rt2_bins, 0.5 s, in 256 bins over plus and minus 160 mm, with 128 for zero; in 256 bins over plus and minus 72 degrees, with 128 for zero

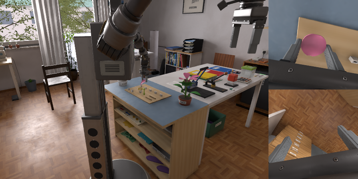R 531 -344 590, 0 0 -100, 0 100 0, 110. L 201 795 73, 1 0 -100, 62 -79 1, 54. Base. Camera 196 -957 681, -6 92 -38, 100 5 -2

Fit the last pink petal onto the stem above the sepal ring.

0 128 128 128 128 128 128 0 128 128 133 128 128 128 157 128 128 128
